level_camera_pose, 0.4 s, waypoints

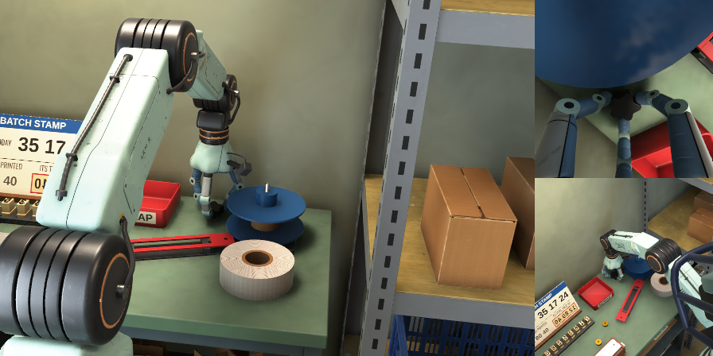R -81 635 1240, 0 100 0, -95 0 -31, 38, tips 0 -27 146, 24 14 146, -23 14 146. Base. Camera 659, 2 41 91, 100 -5 0
R480659560500600500405500469038t500500500i500500500m500500500 B500500500

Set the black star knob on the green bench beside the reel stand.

R480655560500600500405500469060t500488500i510506500m489506500
